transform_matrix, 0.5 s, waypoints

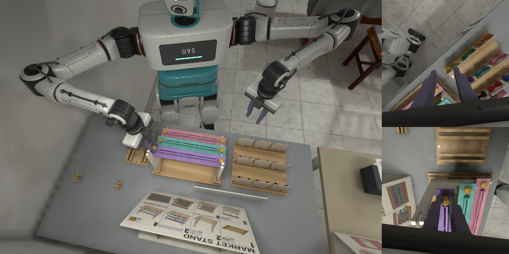R 400 -182 979, 7 18 -98, -91 42 1, 19. L 329 249 1007, 0 0 -100, 77 63 0, 40. Base. Camera 723 -49 1730, -47 4 -88, 12 99 -2
right matrix: -0.418 -0.905 0.071 0.400 -0.888 0.424 0.177 -0.182 -0.190 0.011 -0.982 0.979; gripper: 0.019
left matrix: -0.634 0.773 0.002 0.329 0.773 0.634 0.003 0.249 0.001 0.003 -1.000 1.007; gripper: 0.040
base: 0.000 0.000 0.000

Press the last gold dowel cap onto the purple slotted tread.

right matrix: -0.417 -0.905 0.080 0.401 -0.888 0.425 0.174 -0.183 -0.191 0.002 -0.981 0.966; gripper: 0.000
left matrix: -0.634 0.773 0.001 0.329 0.773 0.634 0.003 0.249 0.002 0.003 -1.000 1.007
